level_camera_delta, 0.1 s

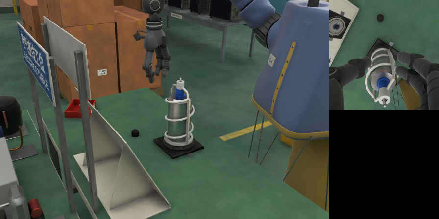R -27 420 1170, 4 100 3, 47 -4 88, 46, tips 0 -35 176, 15 33 178, -15 34 178. Camera 720, 1 44 90, 100 -1 0

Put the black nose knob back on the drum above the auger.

R470547511500485501501t500500500i500500500m500500500
